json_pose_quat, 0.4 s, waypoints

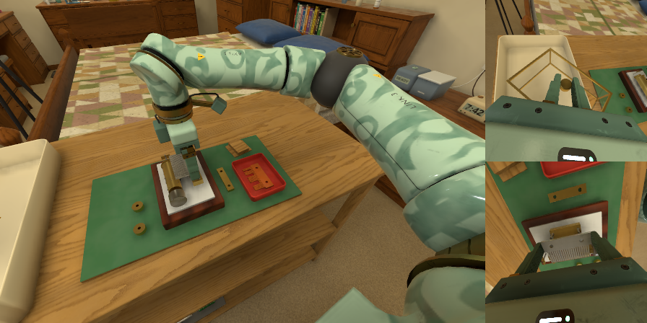R 550 -103 901, 0 -1 -100, -100 10 0, 89. L 608 324 993, 74 -36 -57, -44 -90 0, 21. Base. Head -31 45. Camera 204 -42 1226, 60 -37 -71, -52 -86 0
{"right": {"position": [0.550, -0.103, 0.901], "rotation": [0.001, 0.671, -0.741, 0.003], "gripper": 0.089}, "left": {"position": [0.608, 0.324, 0.993], "rotation": [0.105, 0.863, -0.202, 0.451], "gripper": 0.021}, "base": [0.000, 0.000, 0.000], "head": [-0.543, 0.787]}

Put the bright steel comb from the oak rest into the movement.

{"right": {"position": [0.549, -0.112, 0.897], "gripper": 0.080}, "left": {"position": [0.608, 0.325, 0.994], "gripper": 0.000}}
